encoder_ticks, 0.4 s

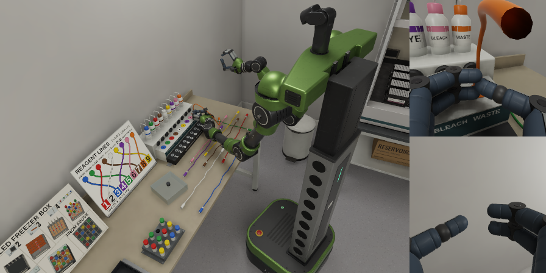R joints -5 15 128 10 -76 0, 680 -135 1257, 94 18 30, -27 -17 95, 22, tips 0 -20 129, 12 19 131, -12 19 131. L joints -12 19 60 100 -34 -17, 777 30 907, 100 -9 -2, -9 -99 -7, 0, tips 0 5 128, 12 -4 130, -12 -4 130. Torso joints 616. Base. Camera -455 1077 2121, 56 -50 -67, -71 -70 -7
1990,2219,3506,2163,1187,2050,22,0,-20,129,12,19,131,-12,19,131,1913,2268,2733,3182,1665,1860,0,0,5,128,12,-4,130,-12,-4,130,616,0,0,2048

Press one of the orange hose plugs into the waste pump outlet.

1990,2219,3506,2162,1187,2050,22,0,-20,130,12,19,131,-12,19,131,1940,2173,2902,3068,1644,1995,0,0,-2,124,12,2,127,-12,2,127,616,0,0,2048
